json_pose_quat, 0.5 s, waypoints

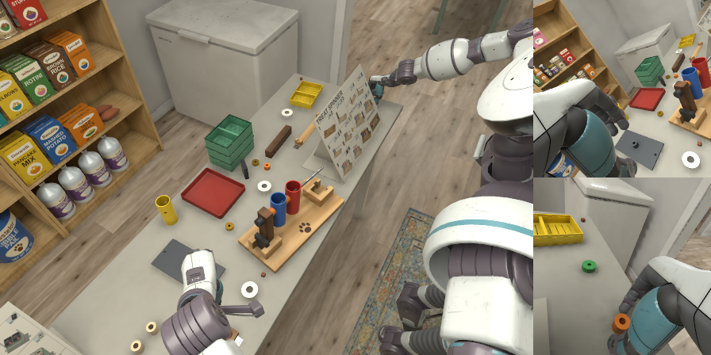R 579 -779 823, 17 19 -97, 74 -67 0, 22, tips 22 27 153, 23 84 155, 8 54 93. L 532 435 1151, 15 -15 -98, -77 60 -22, 47, tips 21 -24 153, 33 -91 155, 9 -92 155. Base. Camera 208 632 1907, 38 -53 -76, -85 -53 -6
{"right": {"position": [0.579, -0.779, 0.823], "rotation": [0.050, -0.906, -0.404, -0.117], "gripper": 0.022, "thumb": [0.022, 0.027, 0.153], "index": [0.023, 0.084, 0.155], "middle": [0.008, 0.054, 0.093]}, "left": {"position": [0.532, 0.435, 1.151], "rotation": [0.035, -0.434, 0.894, -0.103], "gripper": 0.047, "thumb": [0.021, -0.024, 0.153], "index": [0.033, -0.091, 0.155], "middle": [0.009, -0.092, 0.155]}, "base": [0.000, 0.000, 0.000]}

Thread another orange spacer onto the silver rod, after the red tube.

{"right": {"gripper": 0.008, "thumb": [0.022, 0.035, 0.153], "index": [0.025, 0.072, 0.155]}}
